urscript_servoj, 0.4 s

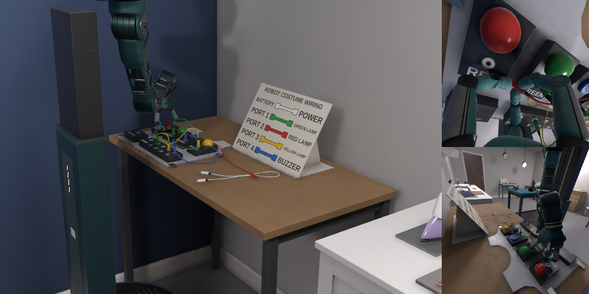R joints -45 20 85 22 -82 135, 368 324 35, 0 -16 -99, 3 -99 16, 12, tips 0 -16 135, 12 7 136, -11 6 136. Torso joints 769. Base. Camera -753 -1921 825, 50 80 -33, 85 -53 0
servoj([-0.7874, 0.3421, 1.4757, 0.3863, -1.4374, 2.3517])
rq_move(234)
set_thumb([0.000, -0.016, 0.135])
set_index([0.012, 0.007, 0.136])
set_middle([-0.011, 0.006, 0.136])
set_torso([0.769])
set_base([0.000, 0.000, 0.0000])

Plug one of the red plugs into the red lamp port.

servoj([-0.8049, 0.3589, 1.4422, 0.4086, -1.3881, 2.3549])
rq_move(255)
set_thumb([0.000, -0.011, 0.132])
set_index([0.000, 0.004, 0.128])
set_middle([0.000, 0.002, 0.128])
set_base([0.000, 0.000, -0.0003])
